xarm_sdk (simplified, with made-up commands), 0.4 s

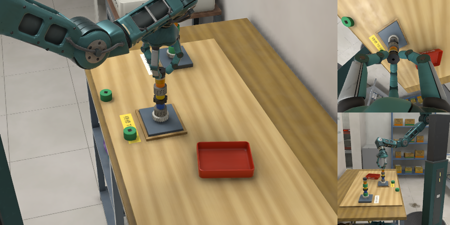R 89 518 194, 0 0 -100, 100 -4 0, 26, tips 0 -22 151, 18 11 152, -17 10 151. Base. Camera 878 -333 962, -52 59 -62, 75 67 0
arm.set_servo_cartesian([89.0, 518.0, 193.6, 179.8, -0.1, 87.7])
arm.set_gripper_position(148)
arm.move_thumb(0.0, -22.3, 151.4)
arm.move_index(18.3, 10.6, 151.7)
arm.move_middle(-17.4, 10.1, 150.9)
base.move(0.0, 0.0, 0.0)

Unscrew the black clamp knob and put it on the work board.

arm.set_servo_cartesian([87.7, 518.4, 194.4, 180.0, -0.1, 92.7])
arm.set_gripper_position(163)
arm.move_thumb(0.0, -23.3, 151.4)
arm.move_index(19.5, 11.7, 151.8)
arm.move_middle(-18.8, 11.3, 151.2)
